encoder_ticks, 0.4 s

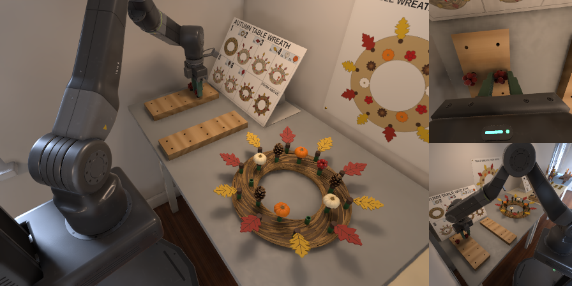R joints -34 55 67 -1 57 44, 607 274 52, 0 0 -100, -15 -99 0, 29. Torso joints 425. Base. Camera 71 -503 618, 46 58 -67, 77 -64 -3
1657,2674,2816,2035,2699,2547,29,425,0,0,2048

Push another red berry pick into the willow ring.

1657,2657,2812,2035,2719,2546,0,425,0,0,2048
